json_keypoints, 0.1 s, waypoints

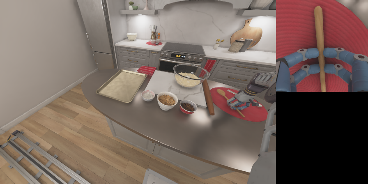R 952 -280 0, 0 0 -100, -33 94 0, 6, tips 18 -12 129, 18 10 129, -18 10 129, -18 -11 129. Base. Head 23 41. Camera 244 223 559, 69 29 -66, 39 -92 0
{"arm": {"points": [951.8, -279.6, 120.2, 955.8, -291.8, 0.2, 947.3, -267.4, 0.2], "thumb": [18.4, -12.2, 128.6], "index": [18.4, 9.6, 129.0], "middle": [-18.4, 10.3, 128.8], "ring": [-18.4, -11.0, 129.0]}, "base": [0.0, 0.0, 0.000], "head": [0.400, 0.720]}

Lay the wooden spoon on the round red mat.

{"arm": {"points": [951.3, -279.9, 116.5, 954.9, -291.4, -3.5, 946.8, -268.2, -3.5], "thumb": [18.4, -12.7, 129.1]}, "base": [-0.7, 0.8, 0.000], "head": [0.393, 0.720]}
